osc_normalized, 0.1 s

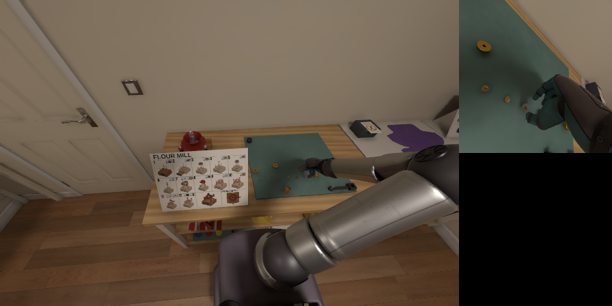R 444 -316 56, -1 -14 -99, 99 -12 0, 17, tips 15 24 125, 15 69 126, 6 43 74, -10 40 66, -21 39 60. Base. Camera 19 146 758, 65 -5 -76, -8 -100 0

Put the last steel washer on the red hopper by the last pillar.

[0.000, 0.002, -0.048, 0.000, 0.000, 0.000, 0.64, 0.000, 0.000, 0.000, 0.000, 0.000, 0.000, 0.000, 0.000, 0.000, 0.000, 0.000, 0.000, 0.000, 0.000, 0.000, 0.000, 0.000, 0.000]
